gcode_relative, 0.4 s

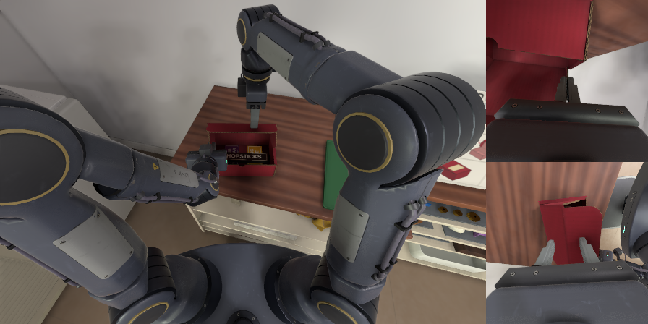R 469 -31 1026, 1 0 -100, -100 2 -1, 50. L 451 105 915, 91 2 -42, -4 100 -4, 2. Base. Head 0 55. Camera 44 0 1407, 57 0 -82, 0 -100 0

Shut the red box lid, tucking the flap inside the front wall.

T1 G91 G1 X4.2 Y-0.5 Z-44.5 A0.0 B-0.8 C0.1 S50.0
T2 G91 G1 X0.0 Y0.0 Z0.0 A0.0 B0.0 C0.0 S0.0
